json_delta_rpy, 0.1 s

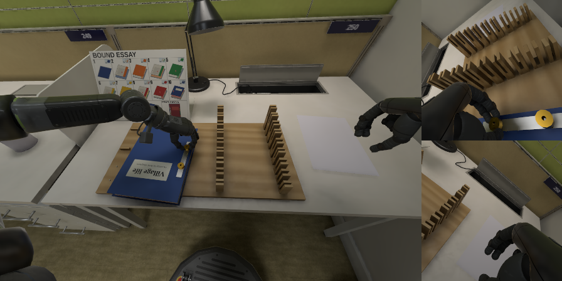R 466 -280 216, 0 0 -100, 99 17 0, 30, tips 15 25 124, 24 69 125, 7 69 126, -10 40 66, -21 39 59. L 476 197 63, 0 1 -100, -47 88 1, 15, tips 16 -32 124, 23 -62 125, 6 -62 124, -10 -43 56, -22 -42 51. Base. Head 13 40. Camera 165 19 498, 62 17 -76, 22 -98 -4

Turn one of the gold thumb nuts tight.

{"left": {"position": {"x": -0.4, "y": 0.4, "z": 0.2}, "rotation": {"roll": -0.1, "pitch": -0.1, "yaw": -9.0}, "grip": 0.00, "thumb": {"thumb_x": -0.3, "thumb_y": -1.0, "thumb_z": -0.5}, "middle": {"middle_x": 0.1, "middle_y": 1.3, "middle_z": -1.1}}}
